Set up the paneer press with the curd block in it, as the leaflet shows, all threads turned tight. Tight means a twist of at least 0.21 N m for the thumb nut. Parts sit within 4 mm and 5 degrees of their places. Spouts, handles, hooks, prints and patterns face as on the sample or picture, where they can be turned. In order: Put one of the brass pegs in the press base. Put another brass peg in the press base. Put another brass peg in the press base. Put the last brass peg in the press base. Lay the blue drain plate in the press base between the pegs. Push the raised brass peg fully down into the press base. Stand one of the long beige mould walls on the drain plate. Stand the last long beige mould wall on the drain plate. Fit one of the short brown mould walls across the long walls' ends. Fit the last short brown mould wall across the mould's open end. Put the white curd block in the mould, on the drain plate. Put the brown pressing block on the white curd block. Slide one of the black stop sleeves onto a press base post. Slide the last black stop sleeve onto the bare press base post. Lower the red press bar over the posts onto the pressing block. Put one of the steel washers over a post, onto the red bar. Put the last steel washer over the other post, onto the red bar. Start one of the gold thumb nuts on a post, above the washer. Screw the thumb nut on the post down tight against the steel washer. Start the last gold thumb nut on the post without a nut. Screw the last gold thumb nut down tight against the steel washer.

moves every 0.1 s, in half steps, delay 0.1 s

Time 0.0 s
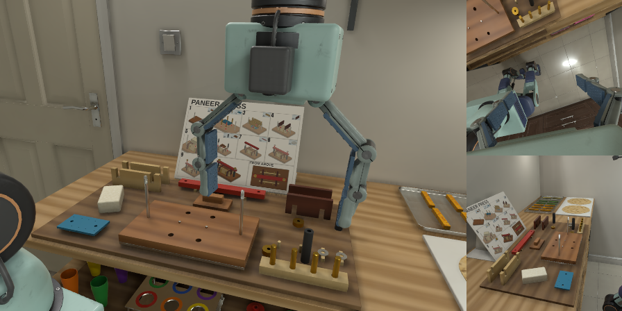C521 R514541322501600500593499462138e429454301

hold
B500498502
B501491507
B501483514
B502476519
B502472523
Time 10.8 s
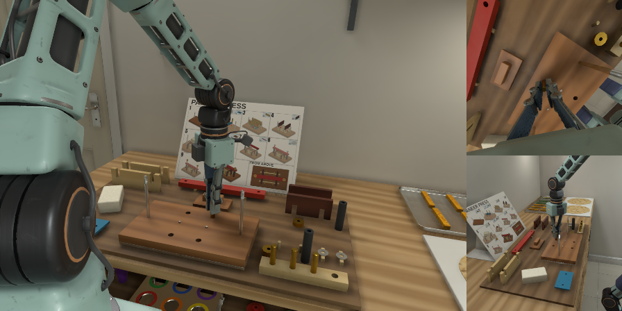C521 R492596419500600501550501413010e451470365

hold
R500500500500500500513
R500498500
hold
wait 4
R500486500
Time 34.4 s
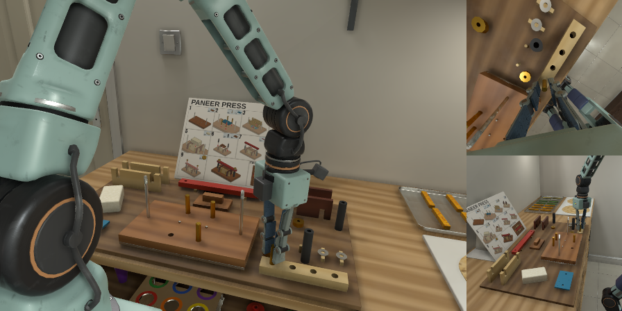C521 R526599379501600500550500413023e471465354

hold
hold
hold
hold
hold
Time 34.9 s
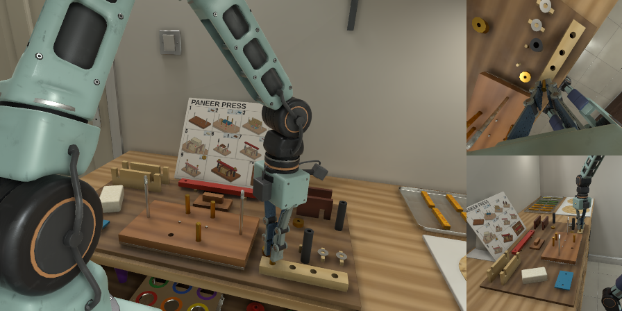C521 R526599379501600501550500413010e471465354

hold
R500486500
R499472502
R495460502
R488456501
R468460506
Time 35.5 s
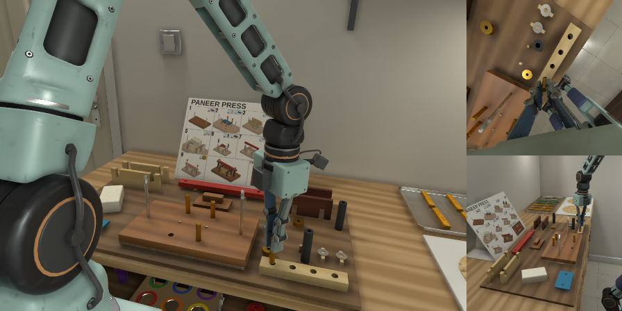C521 R525592380501600501550500413010e468463350

R443468509
R417480511
R400488513
R393494518
R392498520501500503500
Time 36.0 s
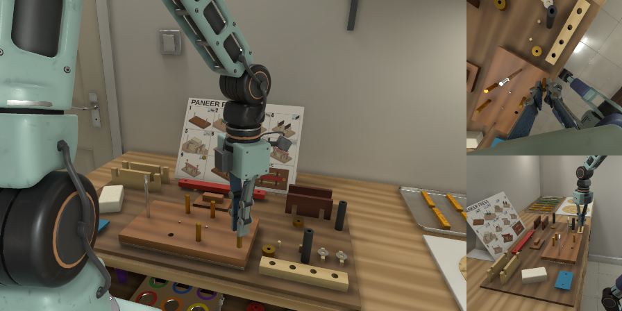C521 R505586383502600501550500413010e459457338

R394500525
R399500533
R405500543
R413502549
R435504547
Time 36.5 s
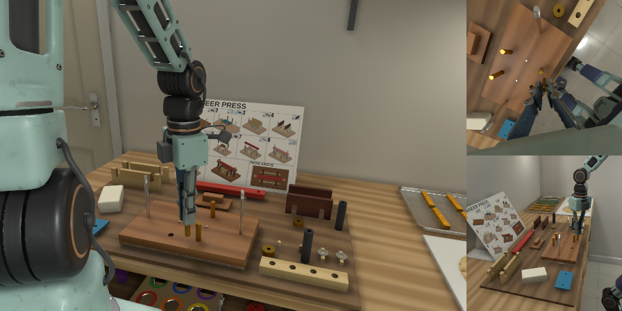C521 R478586392501600501550500413010e453455332

R456506536e477508526
R478512520
R493514510
hold
R501502498
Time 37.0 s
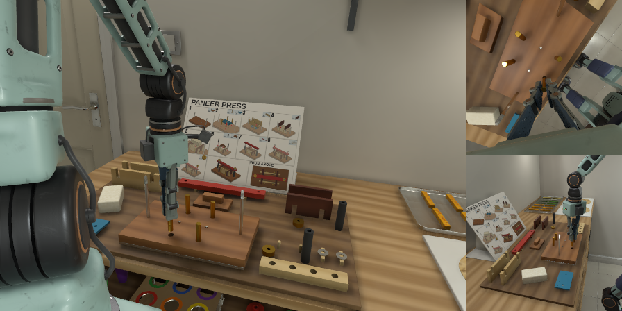C521 R469589399500600501550501413010e448457339

hold
hold
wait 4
R500502500
R500506500
R500510500
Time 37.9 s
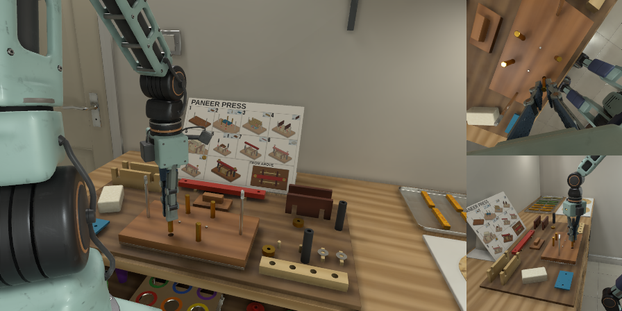C521 R469589399500600502550501413010e448457339

R500512500502500501500
R498512499
R498510499
R500510500
R500512500
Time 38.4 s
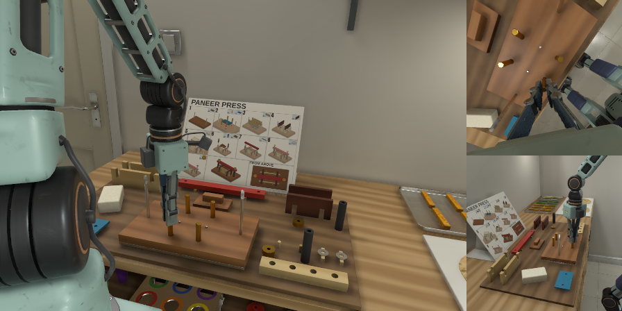C521 R469592399500600502550502413010e447458341

R500512500
R500514500
R500514500
R500514500
R498514499
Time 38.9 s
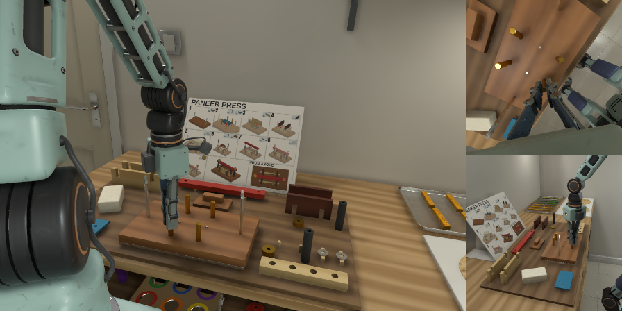C521 R469595399500600502550502413010e447458344

R498516499
R500516500
hold
R500500500
hold
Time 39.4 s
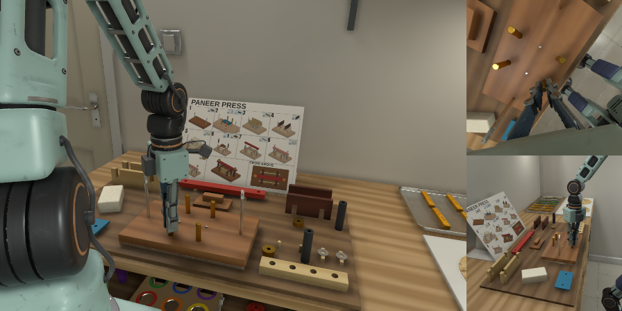C521 R469597399500600502550502413010e447459346

hold
hold
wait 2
R498500499500500500513
R498498499
hold
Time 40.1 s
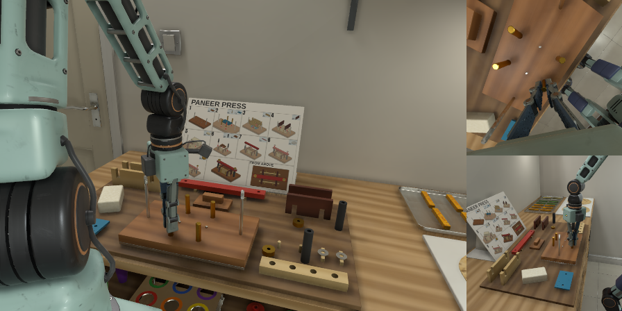C521 R469597399500600502550502413013e447459345

hold
hold
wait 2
R500486500
R500472500
R500460500
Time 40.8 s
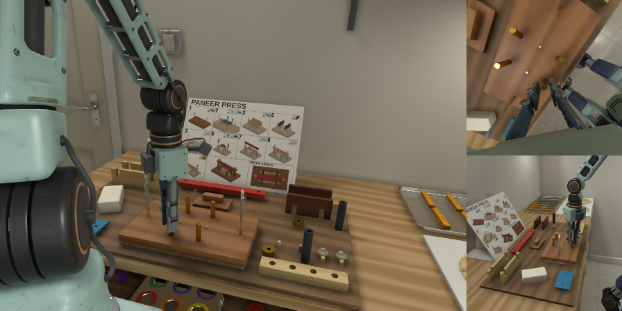C521 R469594399500600502550502413024e447459344

R498458499500500500540
R486468497500506500540
R468484497498512499540
R441494496498520499540
R414498495500530500532
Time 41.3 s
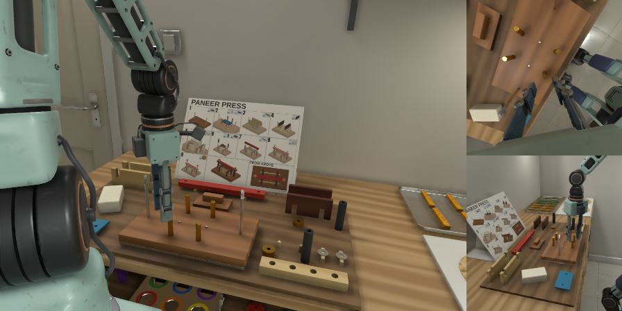C521 R464586398500600502544502410049e448456335

R398500505499538502500
R393500518497542501500
R393500532497544501500
R395504540500544500500
R398516543501542503500
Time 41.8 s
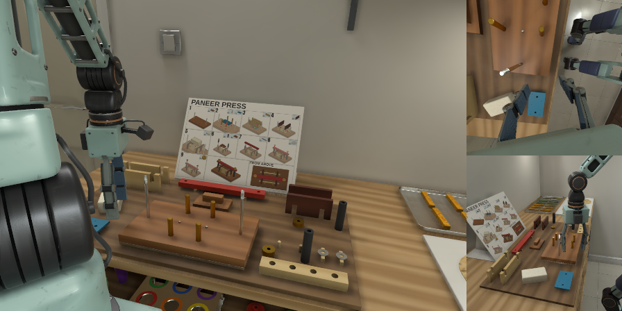C521 R436586403501600501509501400074e440457336

R402532544501540503500
R421548538500534500500
R437558530500526500500e437540546
R459548521501518503500e455532533
R477530513503510504500
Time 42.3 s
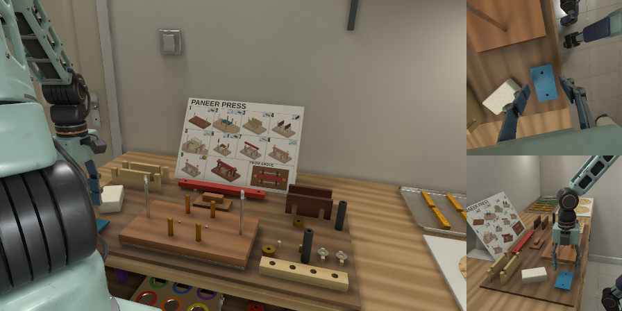C521 R413598412501600500477500403074e422466348

R493514505502504501500
hold
hold
hold
hold
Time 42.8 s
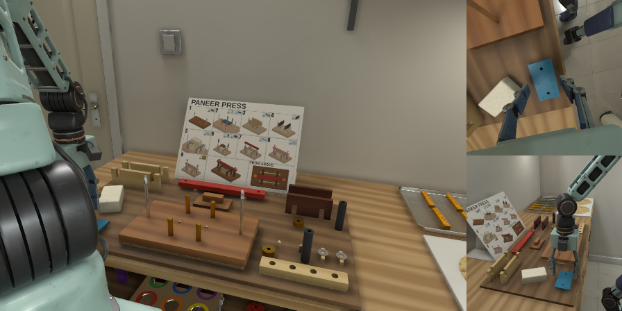C521 R411600414501600501474501403074e419469351

hold
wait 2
R499510497
R500520496
R500524496
R501520498
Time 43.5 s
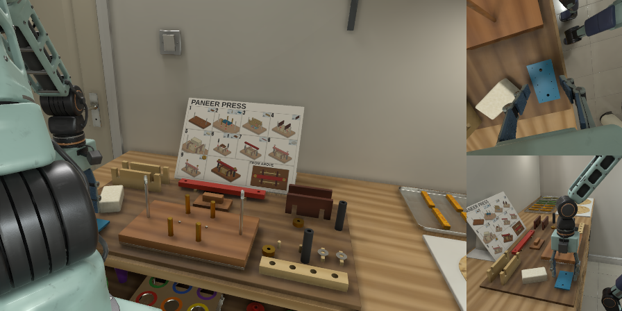C521 R412603413501600501474501403074e418469352

R500512500
hold
hold
R500500500502500501460
R500500500502500501460
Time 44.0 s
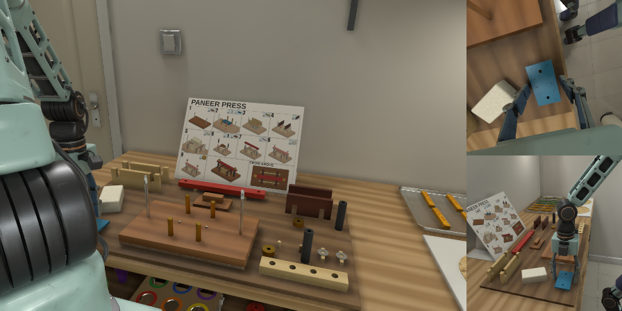C521 R412605413501600501474501403074e417471353

R500500500500500500460
R500500500500500500460
R500500500500500500490
R500500500500500500490
R500500500500500500490
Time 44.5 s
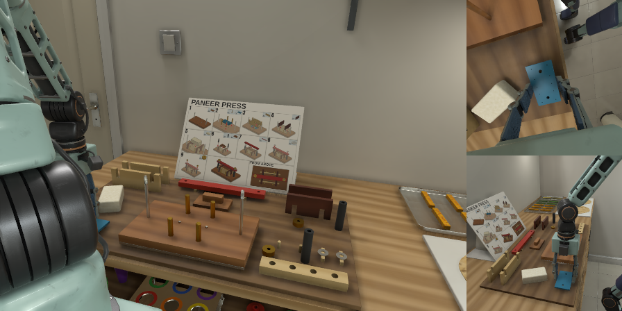C521 R412605413500600501474501403058e418470353

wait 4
R500486500
R502468501
R505438498
R510414494
R530410486
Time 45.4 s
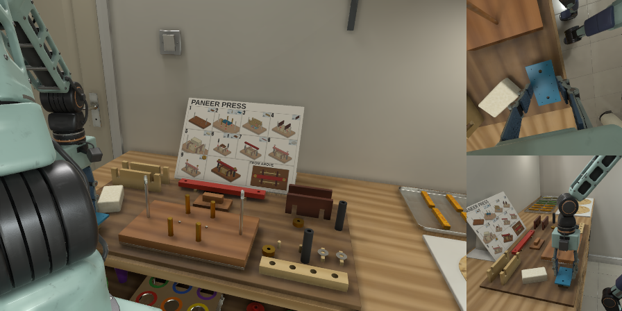C521 R412598413500600501474501403058e420467349

R553424481
R581452470
R599480462
R609494460
R608500462
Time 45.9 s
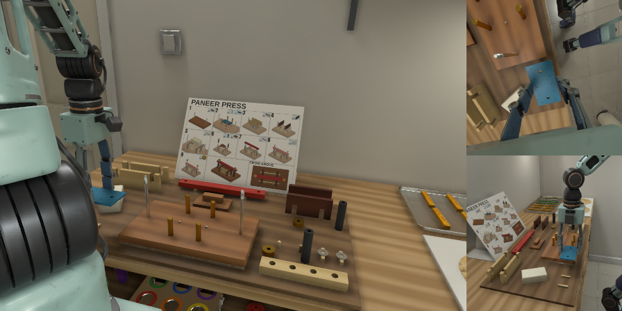C521 R429581406500600502474502403058e435457336

R611500470
R613500478
R615500497
R609502517
R597510535
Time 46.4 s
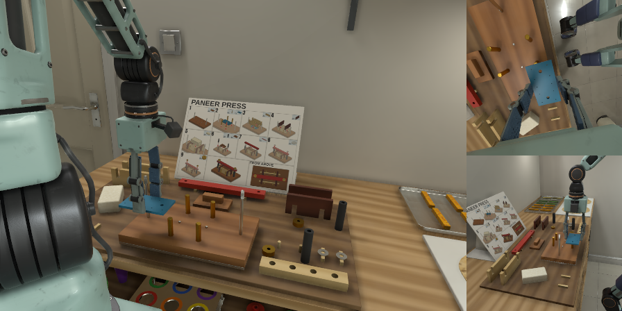C521 R460581399500600501474501403058e446455332

R581522543
R557546537
R536568526
R518562514
R504540505
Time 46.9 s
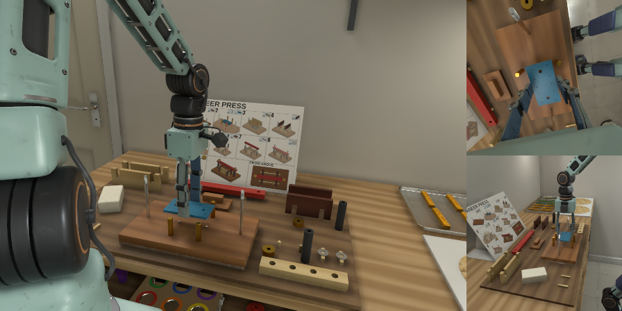C521 R480591408500600500474500403058e446462352

R500518500
hold
hold
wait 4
R501502498
R501506498
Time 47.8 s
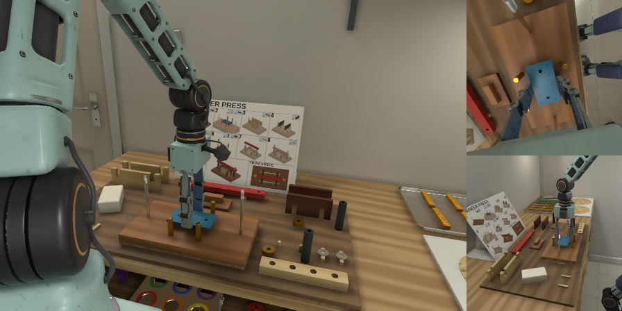C521 R481596409501600501474501403058e446464356

R501510498
R500510500
R500510500
R500508500
R500508500
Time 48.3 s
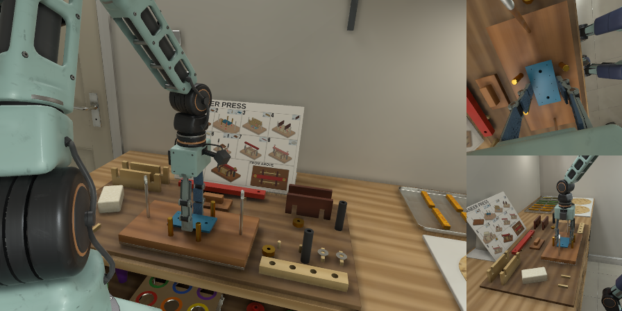C521 R481598409501600501474501403058e446465358

R500508500
R500508500
hold
hold
R500502500500500500513
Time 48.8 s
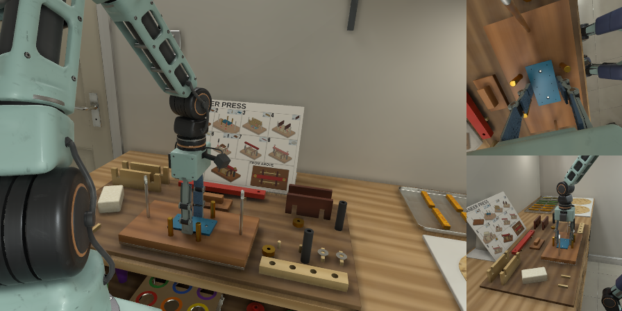C521 R481600409501600501474501403058e446466359

R500500500
hold
hold
hold
hold
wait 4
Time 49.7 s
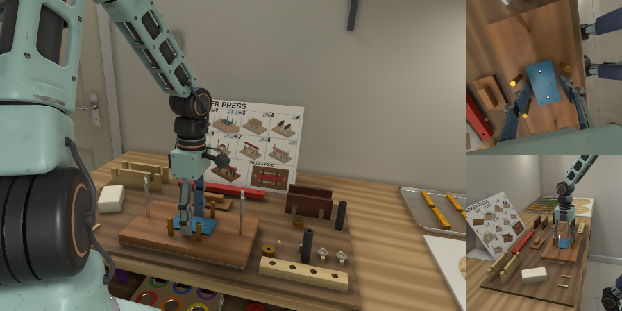C521 R481600409501600501474501403072e446466359

R500484500
R499464502500500500460
R496438512500500500460
R491424525500500500460
R483440545498500499460e483498493
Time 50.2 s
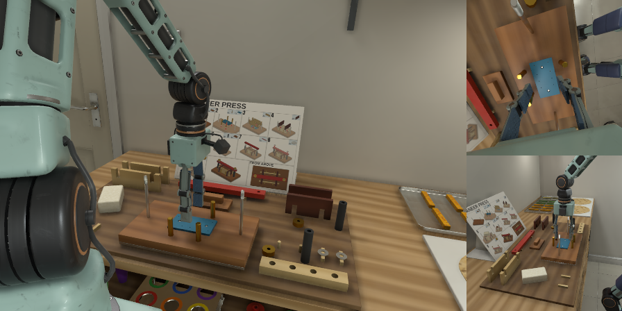C521 R480590410501600501474502403057e446463354

R479472561497500501460e479516527
R481496558497500501463
R487506538
R492506519
hold
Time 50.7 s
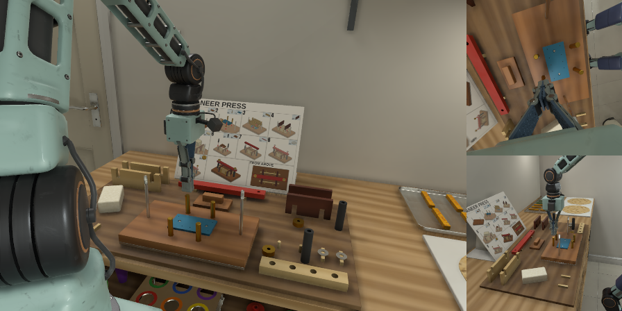C521 R476585423501600500474500403000e442466358

hold
hold
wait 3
R500502500
R500508500
R500510500
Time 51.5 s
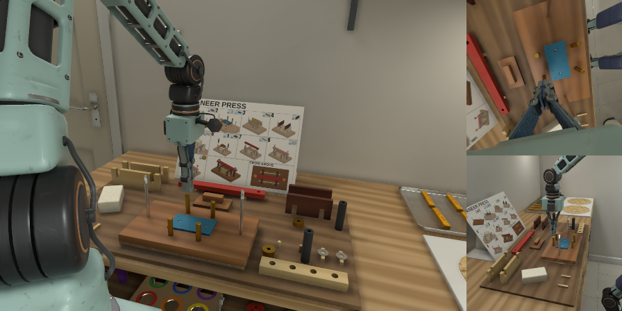C521 R476585423501600500474500403000e442466358

R500510500
R501510498
R501512498
R500510500
R500510500
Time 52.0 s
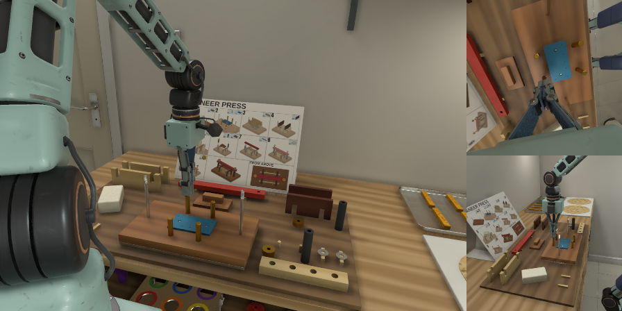C521 R476588423501600500474500403000e442467360

R500512500
R500514500
R500516500
R500516500
R498516499
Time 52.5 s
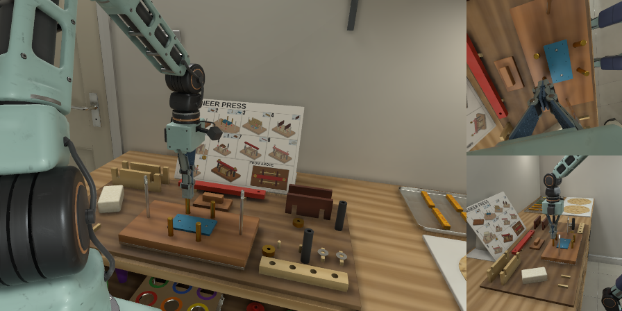C521 R476590423501600500474500403000e442468361

hold
hold
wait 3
R498504499500500500500
R500490500500500500519
R497480505
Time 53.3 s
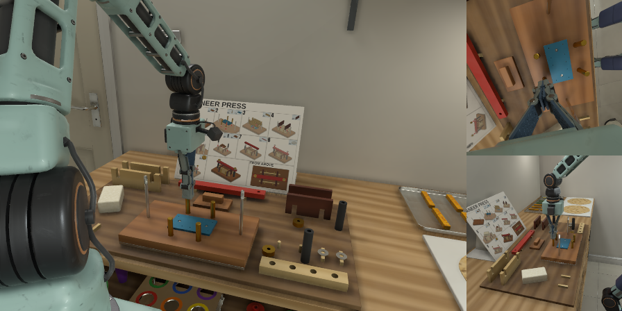C521 R476590423501600501474501403000e442468361

R491476513
R478486534
R461492556
R446498578
R438500592
